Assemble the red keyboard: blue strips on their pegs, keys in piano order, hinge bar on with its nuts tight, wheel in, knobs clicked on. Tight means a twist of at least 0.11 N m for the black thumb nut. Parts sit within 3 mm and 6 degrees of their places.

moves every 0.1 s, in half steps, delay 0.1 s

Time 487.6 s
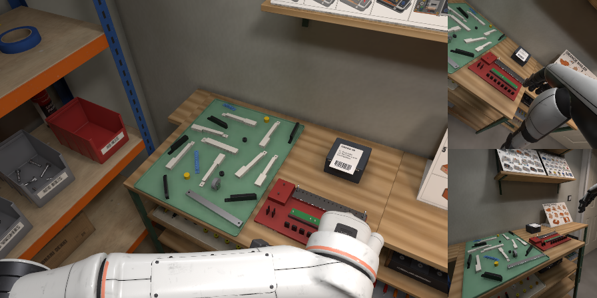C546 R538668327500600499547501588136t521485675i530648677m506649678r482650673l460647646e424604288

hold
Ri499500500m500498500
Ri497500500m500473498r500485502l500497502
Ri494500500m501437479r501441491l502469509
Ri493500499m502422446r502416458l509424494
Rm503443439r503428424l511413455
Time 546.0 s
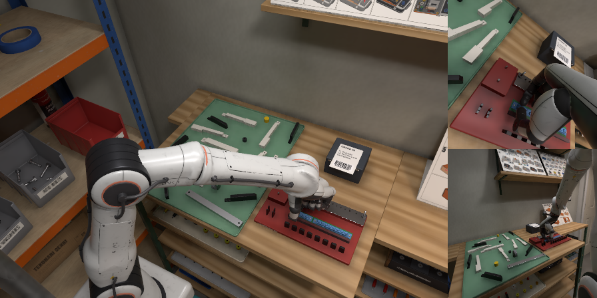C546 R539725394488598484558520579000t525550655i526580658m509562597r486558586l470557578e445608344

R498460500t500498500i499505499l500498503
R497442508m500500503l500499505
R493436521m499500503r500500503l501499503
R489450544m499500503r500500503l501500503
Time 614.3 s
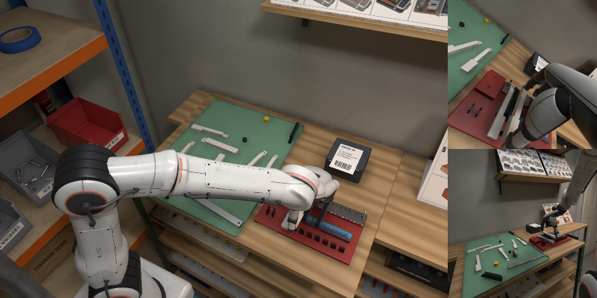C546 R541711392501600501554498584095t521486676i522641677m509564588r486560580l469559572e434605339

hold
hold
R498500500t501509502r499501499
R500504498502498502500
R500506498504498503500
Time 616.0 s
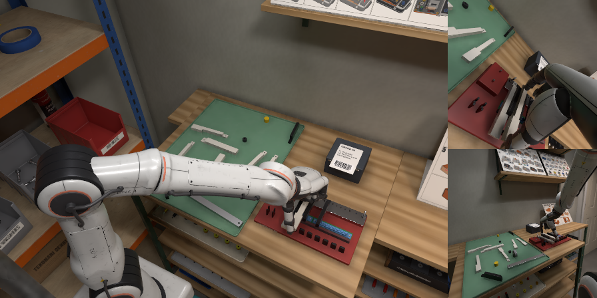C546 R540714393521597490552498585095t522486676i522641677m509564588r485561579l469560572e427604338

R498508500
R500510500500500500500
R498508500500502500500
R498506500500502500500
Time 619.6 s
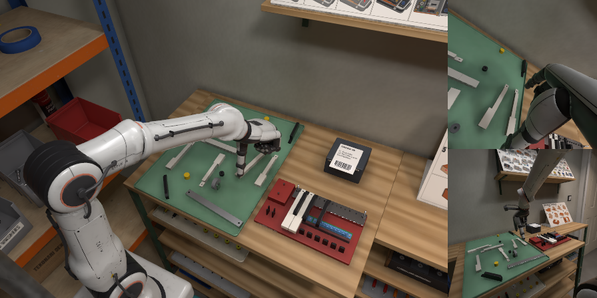C546 R508708443503600499568499573099t522484675i521647676m509561605r486557594l470556585e426604343

R476566533507504505500
R490558513
R498540502
R500520498
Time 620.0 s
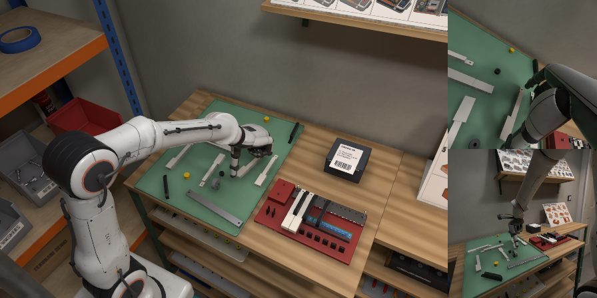C546 R505721448501600501569499572099t522484675i521647676m509561605r486557594l470556585e430605349

R499506496
hold
hold
hold
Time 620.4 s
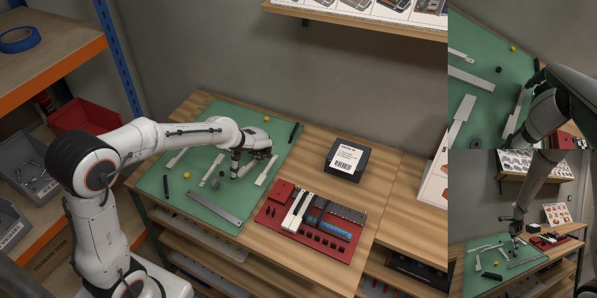C546 R505721448501600501569498572099t522484675i521647676m509561605r486557594l470556585e430605349

hold
hold
R501500496
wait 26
R498510502
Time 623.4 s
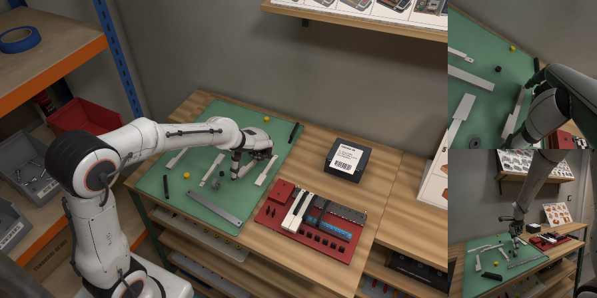C546 R505722448501600502569498572099t522484675i521647676m509561605r486557594l470556585e430605349

R499518506
R499514504500498498500
hold
R498500498500500500500
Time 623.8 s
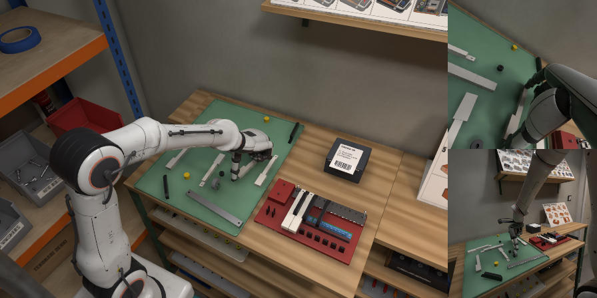C546 R505724449502600501569498573099t522484675i521647676m509561605r486557594l470556585e431606350

hold
R500498498
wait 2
Rt500505502i500496502
Rt500509501i500491502
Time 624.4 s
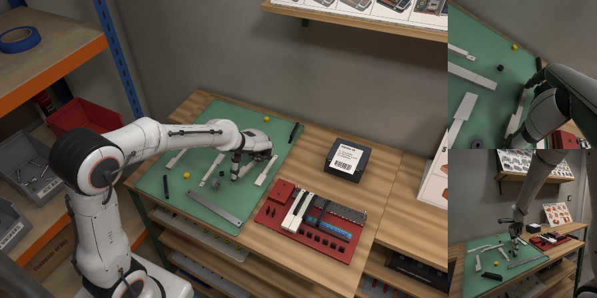C546 R505724449501600501569498573098t522485675i521647676m509561605r486557594l470556585e431606350

Rt500510501
Rt500503501i500492501r500500499l500500499
Rt500507503i500490502m500500496r500501496l500500496
Rt500507504i500489503r500500496l501500496
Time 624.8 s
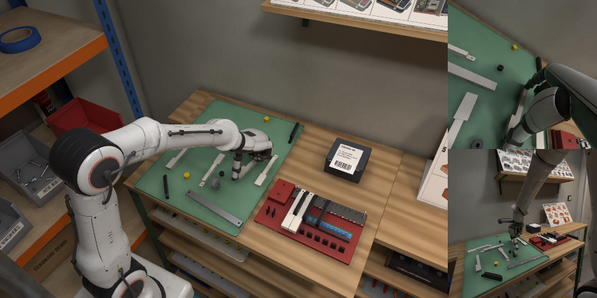C546 R505724449501600501569498573094t522487675i521642677m509561603r486557591l470556583e431606350

Rt500510503i500489502m500500495r500500496l501501496
Rm500500495r500500496l501501496
Rr500501496
Rm500500496r500501496l501501497
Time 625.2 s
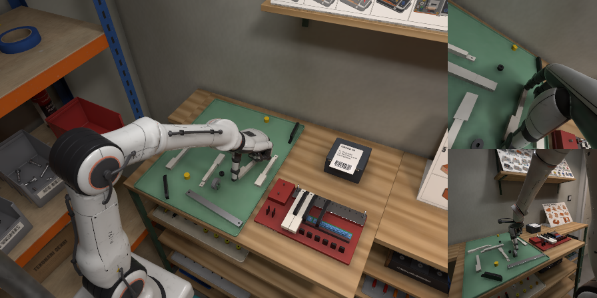C546 R505724449501600501569498573094t521487676i521642677m509562598r486557587l470557579e431606350

Rm500500496r500501496l500501497
hold
R500482498m500500496r500501496l500501497
R500460498m500501496l500501497
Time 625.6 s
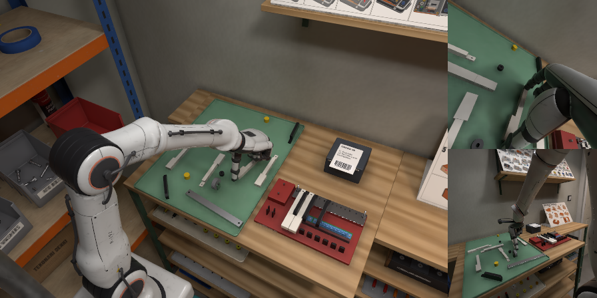C546 R505722449501600501569498573094t521487676i521642677m509562593r486558582l469558575e430606350

R507436489
R515418476500498500500m500502498r499502498l500501498
R530424454500496500500
R546446432500492500500
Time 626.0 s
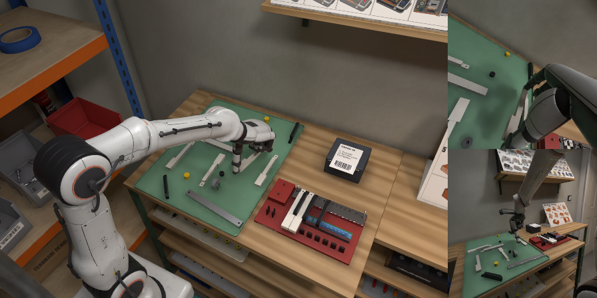C546 R508708443502600502568497573095t521487676i521642677m509564590r486560580l469559572e425604343

R556468418500492502500
R560482414498492502500
R561492412498492500500
R561496412498492498500
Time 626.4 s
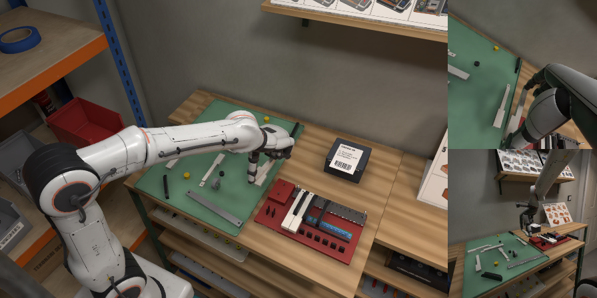C546 R521703425501600502563498578095t521487676i521642677m509564590r485560580l469560572e424604339

R559500412498492498500
R559502412498492500500
R560502414498492500500
R560504414498492498500
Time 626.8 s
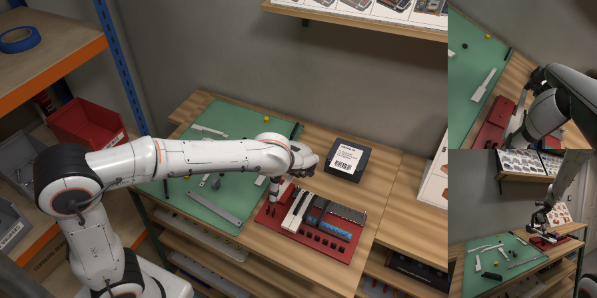C546 R534703406501600502558498582095t521487676i521642677m509564590r485560580l469560572e428604339

R558512416498494498500
R553520423498494500500
R537528445
R519532471
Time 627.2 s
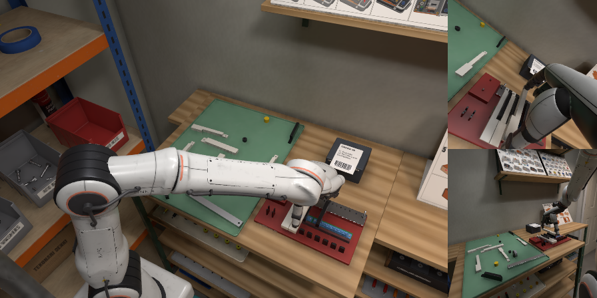C546 R546708390501600502554498584095t521487676i521642677m509564590r485560580l469560572e437606339

R505524491
hold
R498500500
hold
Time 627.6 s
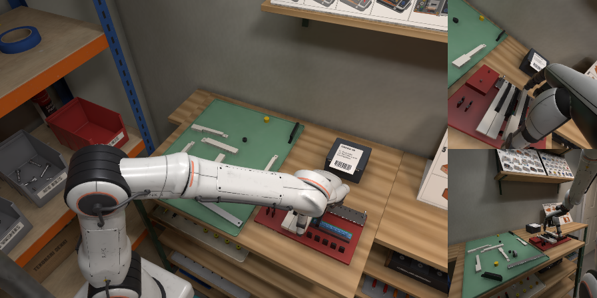C546 R547711388501600501554498584095t521487676i521642677m509564590r485560580l469560572e439606339

hold
hold
R498498500
R496498502
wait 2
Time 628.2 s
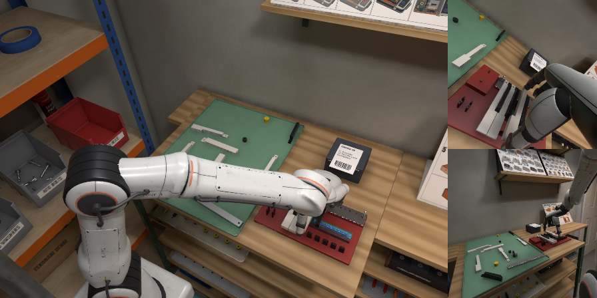C546 R546711389501600501554498584095t521487676i521642677m509564590r485560580l469560572e439606339

hold
R500502500
R500506500
R500510500500500502500
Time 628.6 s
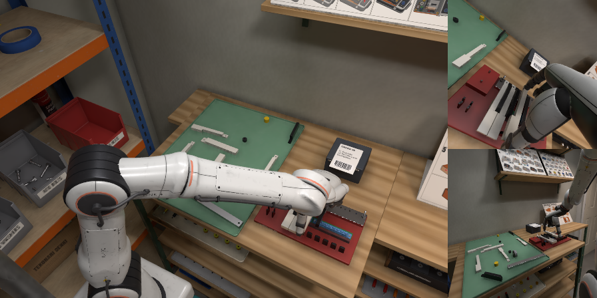C546 R546712389501600501554498584095t521487676i521642677m509564590r485560580l469560572e439606339

R498510500
R498510500500498500500
R496510501
R498510500
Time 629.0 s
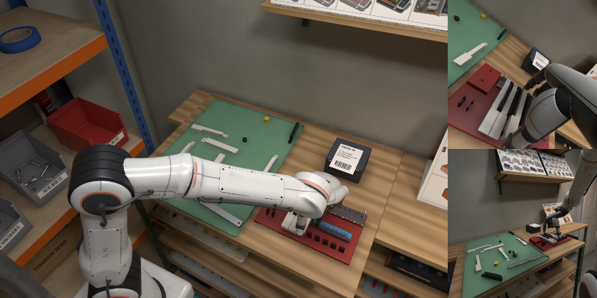C546 R546714389500600501553499585095t521487676i521642677m509564590r485560580l469560572e441606339

R498510500
R498508500
R498506500502502500500
R498504500
